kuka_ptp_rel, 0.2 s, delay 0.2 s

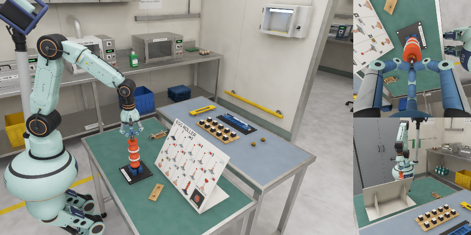R joints 35 6 115 7 52 -168, 326 -224 251, 1 0 -100, -64 77 -1, 8, tips 0 -13 132, 10 6 132, -10 5 132. Torso joints 262. Base. Camera -50 -1179 902, 49 72 -48, 83 -56 1

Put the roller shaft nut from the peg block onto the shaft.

PTP_REL {A1 0.00, A2 0.16, A3 0.23, A4 0.04, A5 -0.39, A6 -0.06}
GRIP(0.0)
